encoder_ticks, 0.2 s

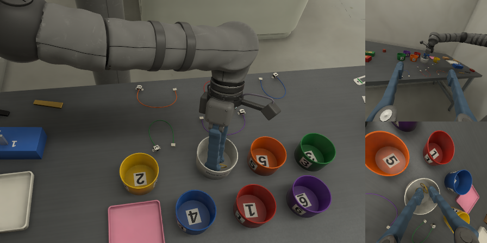R joints 88 26 -103 86 -147 102 13, 638 -189 36, 28 -31 -91, 29 -88 39, 15. L joints -20 37 25 127 -84 70 -73, 408 245 184, 49 -87 -7, -86 -50 10, 124. Camera 758 -487 628, -33 45 -83, 73 68 7
3044,2348,878,3030,380,3207,2192,15,1825,2467,2330,3495,1093,2847,1214,124

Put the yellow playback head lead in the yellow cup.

3044,2347,878,3029,381,3207,2192,0,1825,2467,2330,3495,1093,2847,1214,124
